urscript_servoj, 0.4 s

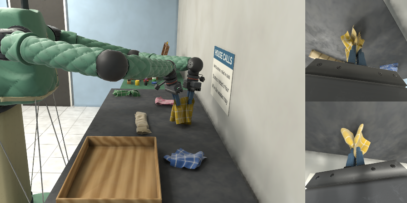R joints 86 30 -98 96 71 -68 42, 860 -15 984, 30 12 -95, -47 88 -4, 4. L joints 74 19 -74 70 81 -93 -104, 927 19 982, -11 -11 -99, 47 -88 4, 4. Torso joints 758. Base. Camera 720 -1458 1431, 0 96 -29, 100 0 2
servoj([1.5064, 0.5189, -1.7032, 1.6805, 1.2317, -1.1839, 0.7411]) # right
rq_move(246) # right
servoj([1.2948, 0.3364, -1.3001, 1.2171, 1.4135, -1.6297, -1.8077]) # left
rq_move(246) # left
set_torso([0.758])
set_base([0.000, 0.000, 0.0000])

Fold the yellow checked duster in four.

servoj([1.5216, 0.5373, -1.7202, 1.6365, 1.2750, -1.1252, 0.4308]) # right
rq_move(255) # right
servoj([1.2718, 0.3527, -1.2654, 1.2508, 1.3759, -1.5486, -1.5731]) # left
rq_move(250) # left
set_base([0.000, 0.000, 0.0002])
